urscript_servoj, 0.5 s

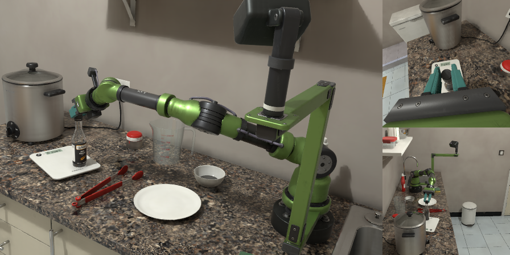R joints -41 70 -69 45 -130 -42 37, 726 148 208, 81 -22 -55, -27 -96 0, 27. Camera -173 999 625, 46 -82 -35, -86 -51 8
servoj([-0.7118, 1.2208, -1.1995, 0.7815, -2.2630, -0.7335, 0.6507])
rq_move(183)

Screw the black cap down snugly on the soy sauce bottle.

servoj([-0.6664, 1.2971, -1.2870, 0.6010, -2.2889, -0.9362, 0.9599])
rq_move(142)
